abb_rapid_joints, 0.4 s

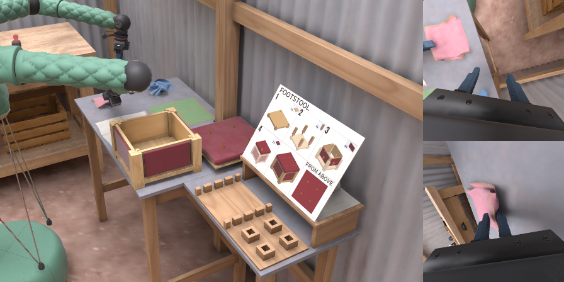R joints 85 29 -118 110 81 -19 79, 636 117 29, 1 71 -70, 2 -70 -71, 18. L joints 80 52 -89 99 -91 90 16, 766 307 137, -17 0 -99, 50 86 -9, 60. Torso joints 724. Base. Camera 44 -1941 1103, 42 74 -53, 87 -49 1
T_ROB_R: MoveAbsJ [84.8,28.5,-117.5,109.6,81.0,-18.5,79.2], vmax, fine, tool0;
T_ROB_R: g_MoveTo 17.7;
T_ROB_L: MoveAbsJ [79.6,51.9,-89.0,99.0,-90.7,90.4,16.4], vmax, fine, tool0;
T_ROB_L: g_MoveTo 59.6;
Set_torso [724.1];
Set_base [0.0,0.0,0.0];

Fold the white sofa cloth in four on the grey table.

T_ROB_R: MoveAbsJ [87.0,31.4,-117.4,112.4,84.5,-19.5,76.4], vmax, fine, tool0;
Set_base [-0.2,0.1,0.0];
